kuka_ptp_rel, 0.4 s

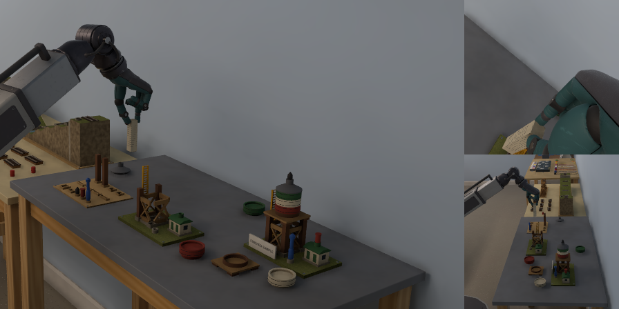R joints -4 120 116 -6 -84 9, 672 41 253, -1 1 -100, 99 -11 -1, 0, tips 15 36 121, 16 64 122, 7 32 71, -8 28 65, -17 30 57. Torso joints 512. Base. Camera -386 -1318 678, 69 66 -28, 70 -71 5

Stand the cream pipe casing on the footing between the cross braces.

PTP_REL {A1 8.09, A2 -3.88, A3 -13.5, A4 5.11, A5 4.24, A6 -7.18}
SET_thumb({thumb_x 1.3, thumb_y 0.8, thumb_z -0.3})
SET_middle({middle_x 0.0, middle_y 0.3, middle_z -1.1})
SET_ring({ring_x 0.2, ring_y 0.7, ring_z -1.1})
